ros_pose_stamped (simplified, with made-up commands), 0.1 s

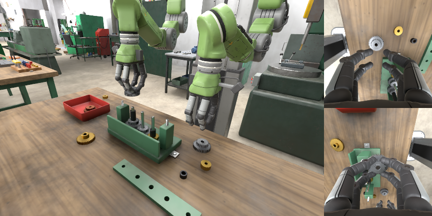R 457 -105 987, 0 0 -100, -100 1 0, 8, tips 20 -11 145, 18 13 145, -18 12 145, -18 -12 145. L 429 157 937, 0 -1 -100, 100 -1 0, 22, tips 18 19 146, 18 -19 146, -18 -20 147, -18 19 147. Base. Camera 832 311 1176, -72 -54 -44, -61 79 3
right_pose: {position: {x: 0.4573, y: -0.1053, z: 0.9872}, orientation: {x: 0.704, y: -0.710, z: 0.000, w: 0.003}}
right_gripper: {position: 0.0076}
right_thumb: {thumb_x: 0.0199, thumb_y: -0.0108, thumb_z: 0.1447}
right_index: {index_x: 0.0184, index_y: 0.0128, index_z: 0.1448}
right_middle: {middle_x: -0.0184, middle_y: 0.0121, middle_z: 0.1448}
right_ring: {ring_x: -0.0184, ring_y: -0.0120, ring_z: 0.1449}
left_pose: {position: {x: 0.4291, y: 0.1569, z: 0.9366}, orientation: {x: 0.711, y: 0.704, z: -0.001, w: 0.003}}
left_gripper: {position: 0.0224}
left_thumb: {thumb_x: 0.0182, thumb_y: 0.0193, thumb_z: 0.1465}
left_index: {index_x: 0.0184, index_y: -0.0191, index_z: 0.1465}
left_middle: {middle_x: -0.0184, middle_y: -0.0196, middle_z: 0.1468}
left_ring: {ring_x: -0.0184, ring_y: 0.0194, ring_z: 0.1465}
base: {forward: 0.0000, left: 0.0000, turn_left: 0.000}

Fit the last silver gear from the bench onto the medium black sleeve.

right_pose: {position: {x: 0.4831, y: -0.0579, z: 0.9913}, orientation: {x: 0.701, y: -0.713, z: 0.000, w: 0.001}}
right_gripper: {position: 0.0000}
right_thumb: {thumb_x: 0.0185, thumb_y: 0.0033, thumb_z: 0.1376}
right_index: {index_x: 0.0184, index_y: -0.0093, index_z: 0.1335}
right_middle: {middle_x: -0.0184, middle_y: -0.0097, middle_z: 0.1336}
right_ring: {ring_x: -0.0184, ring_y: 0.0093, ring_z: 0.1343}
left_pose: {position: {x: 0.4248, y: 0.1684, z: 0.9059}, orientation: {x: 0.710, y: 0.704, z: 0.001, w: 0.000}}
left_thumb: {thumb_x: 0.0188, thumb_y: 0.0199, thumb_z: 0.1467}
left_index: {index_x: 0.0184, index_y: -0.0190, index_z: 0.1465}
left_middle: {middle_x: -0.0184, middle_y: -0.0200, middle_z: 0.1465}
left_ring: {ring_x: -0.0184, ring_y: 0.0196, ring_z: 0.1468}
